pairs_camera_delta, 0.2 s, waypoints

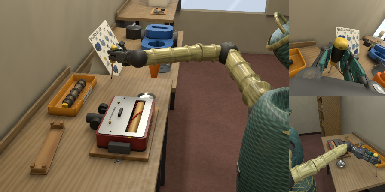R -157 -219 1866, -56 -18 81, 83 -23 51, 31. Camera 744, 2 -90 -44

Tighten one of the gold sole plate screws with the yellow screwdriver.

position x=+0 y=+5 z=+4 rotation rx=-10.2 ry=+3.0 rz=-6.4 grip=-5
